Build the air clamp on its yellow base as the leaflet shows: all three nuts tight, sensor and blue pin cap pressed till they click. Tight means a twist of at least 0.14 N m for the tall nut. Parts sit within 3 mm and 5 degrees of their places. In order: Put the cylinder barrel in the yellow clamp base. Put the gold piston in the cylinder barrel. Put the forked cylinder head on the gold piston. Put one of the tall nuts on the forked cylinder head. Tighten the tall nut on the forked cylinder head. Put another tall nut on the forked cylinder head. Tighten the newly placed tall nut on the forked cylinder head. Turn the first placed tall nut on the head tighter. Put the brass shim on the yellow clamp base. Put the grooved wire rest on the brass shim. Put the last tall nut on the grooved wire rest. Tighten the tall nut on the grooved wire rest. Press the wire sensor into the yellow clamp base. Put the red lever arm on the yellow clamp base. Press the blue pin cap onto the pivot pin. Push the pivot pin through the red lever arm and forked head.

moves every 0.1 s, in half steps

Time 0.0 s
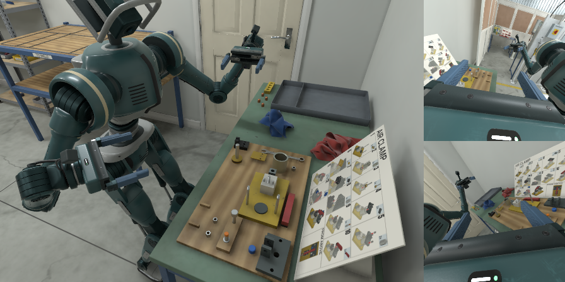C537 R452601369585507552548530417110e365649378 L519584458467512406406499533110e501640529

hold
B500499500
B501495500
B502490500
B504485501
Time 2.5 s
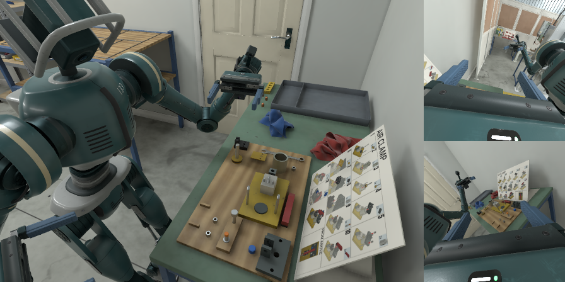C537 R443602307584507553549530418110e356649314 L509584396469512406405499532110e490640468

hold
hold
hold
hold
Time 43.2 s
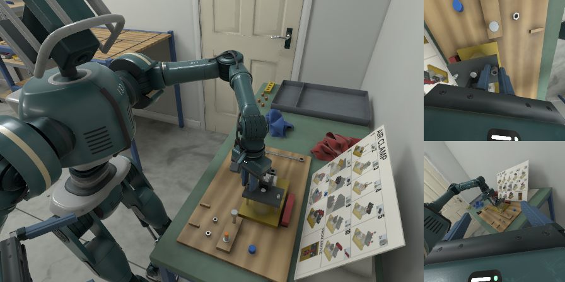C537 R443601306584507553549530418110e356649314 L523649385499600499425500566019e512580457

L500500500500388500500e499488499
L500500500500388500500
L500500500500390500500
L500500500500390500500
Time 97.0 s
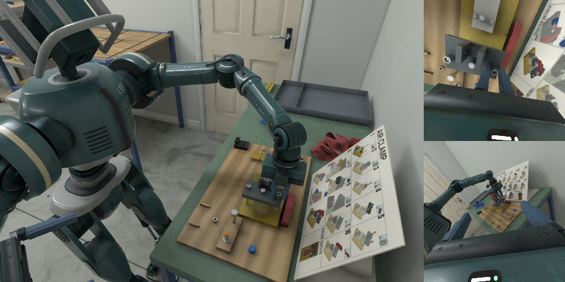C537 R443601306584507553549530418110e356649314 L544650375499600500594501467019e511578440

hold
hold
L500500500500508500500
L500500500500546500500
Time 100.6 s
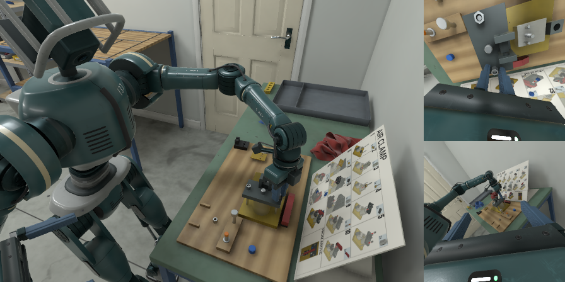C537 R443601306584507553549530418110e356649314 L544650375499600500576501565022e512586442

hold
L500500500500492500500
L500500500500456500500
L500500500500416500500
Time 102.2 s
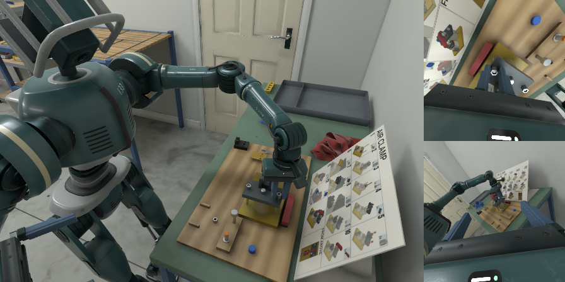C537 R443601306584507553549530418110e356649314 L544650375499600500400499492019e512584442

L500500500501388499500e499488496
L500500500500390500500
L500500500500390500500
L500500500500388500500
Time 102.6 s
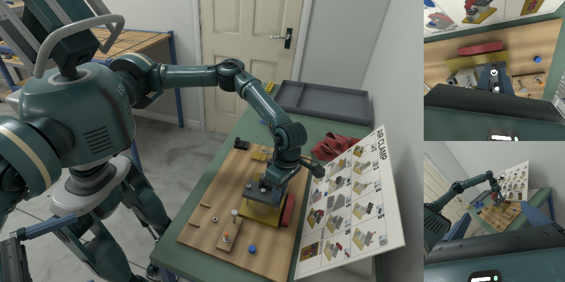C537 R443601306584507553549530418110e356649314 L544650375499600500437499422019e512582441

L500500500501388499500
L500500500501390499500
L500500500500390500500
L500500500500388500500
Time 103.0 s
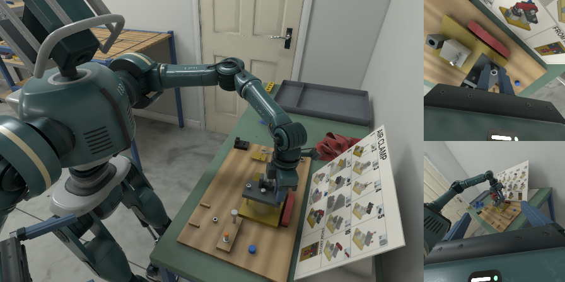C537 R443601306584507553549530418110e356649314 L544650375499600500512500401019e511581441

L499500501501388499500
L500500500501388499500
L500500500500390500500e499488496
L500500500500396500500
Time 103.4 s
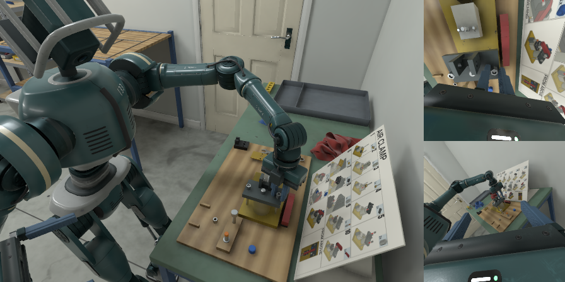C537 R443601306584507553549530418110e356649314 L544650375499600500580501440019e511579440

L500500500500434500500
L500500500500474500500
hold
L501500501500500500481
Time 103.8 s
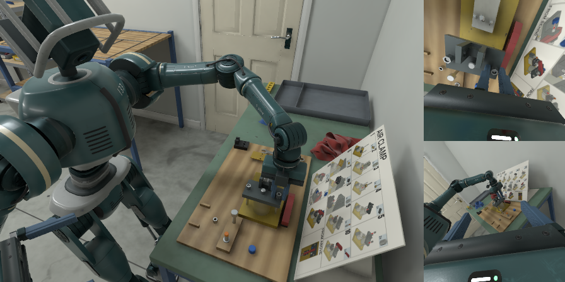C537 R443601306584507553549530418110e356649314 L544650375499600500594501467019e511578440

hold
L500500500
hold
L500500500500508500500
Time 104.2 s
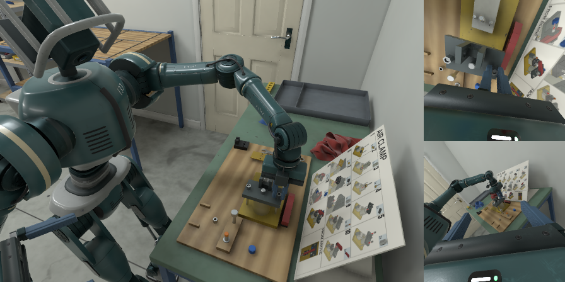C537 R443601306584507553549530418110e356649314 L544650376499600500594501467012e511578440

L500500500500544500500
L500500500500586500500
L500500500500606500500
L500500500500610500500
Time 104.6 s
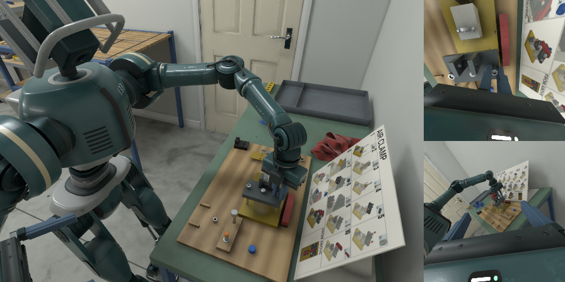C537 R443601306584507553549530418110e356649314 L544650376499600500566501425012e511580441

L500500500499610501500
L500500500499610501500
L500500500500610500500
L500500500500612500500
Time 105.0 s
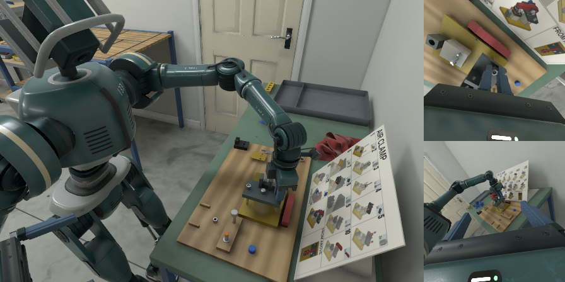C537 R443601306584507553549530418110e356649314 L544650376499600500492500400012e512581441

L500500500500612500500
L500500500500610500500
L500500500500610500500
L500500500500612503500e499498499
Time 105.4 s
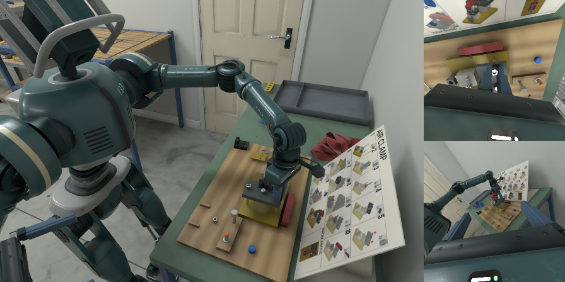C537 R443601306584507553549530418110e356649314 L544650376500600500423499436012e512583442

L500500500500612503500
L499500499500610500500
L500500500500610500500
L500500500499610501500
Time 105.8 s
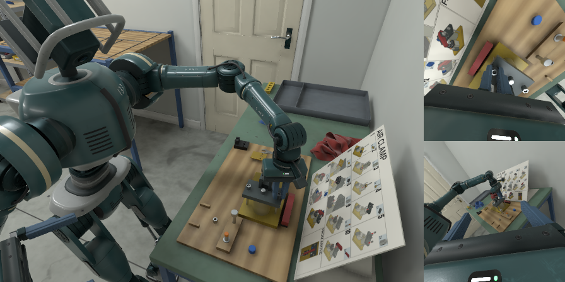C537 R443601306584507553549530418110e356649313 L544650376499600500401499511012e512583441

L500500500499612501500
L499500499499612501500
L499500499500610500500
L499500499500610500500
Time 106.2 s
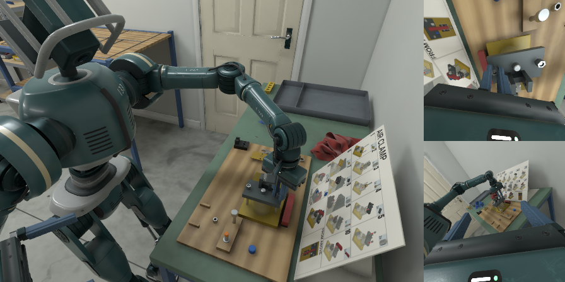C537 R443601306584507553549530418110e356649313 L544650376499600500439500579012e512585442

L500500500499612501500
L500500500500612503500
L500500500500610500500
L499500499500604500500
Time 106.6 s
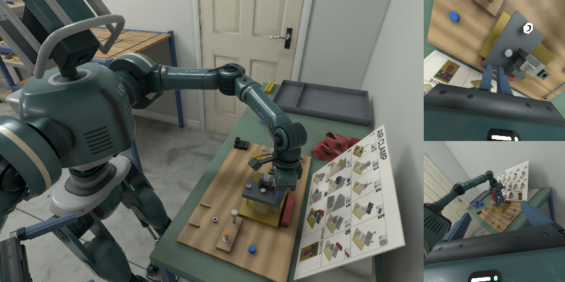C537 R443601306584507553549530418110e356649313 L544650376499600500514500599012e512586442

L499500499500568500500
L500500500500528500500
hold
hold
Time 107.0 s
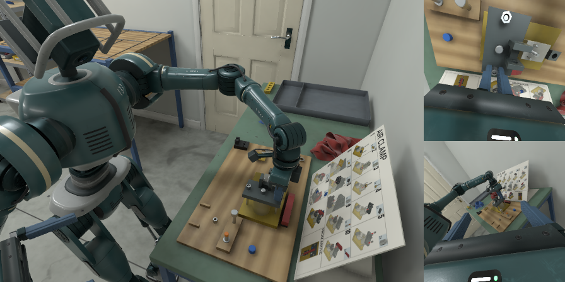C537 R443601306584507553549530418110e356649313 L544650376499600500543501590013e512586442

L501500499500500500510
L500500497500500500506
L500500500
hold
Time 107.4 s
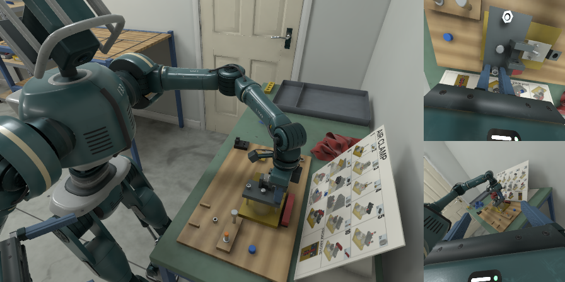C537 R443601306584507553549530418110e356649313 L544650375499600500543501590019e512586442

hold
L500500500
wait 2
L500476500
L499452501
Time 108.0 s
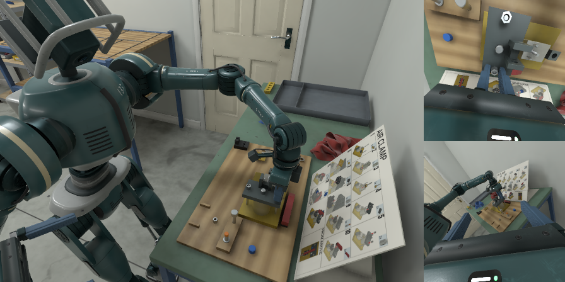C537 R443601306584507553549530418110e356649313 L544649376499600500543501590019e512586442

L491434502500494500500e498460510
L483436508500484500503
L471456513500474500500
L464482517500466500500
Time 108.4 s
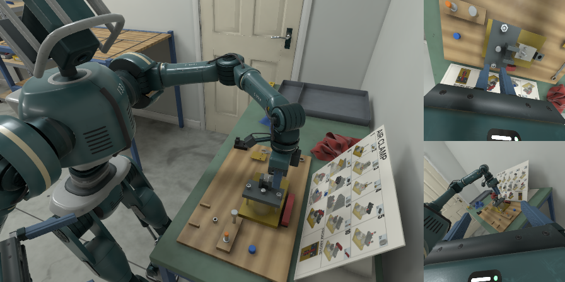C537 R443601306584507553549530418110e356649314 L541636377499600499533501594022e512578446

L459496518500462500500
L459500518501460501500
L459500518501462501500
L462502518500462500500
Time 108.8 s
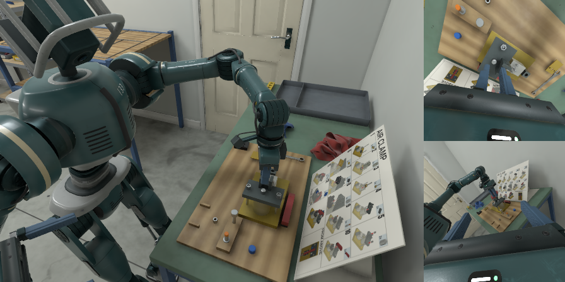C537 R443601306584507553549530418110e356649314 L532636381499600500506500600022e512577452

L464506517500462500500
L468512515499462501500
L474520513499462501500
L480528510500462500500
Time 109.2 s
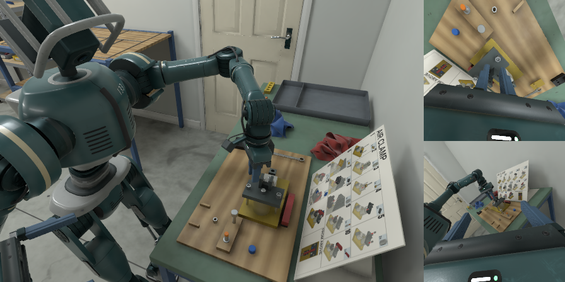C537 R443601306584507553549530418110e356649314 L525638384499600499478501598022e512577457

L486528505500468500500
L491524502500474500500
L496516501500486500500
hold
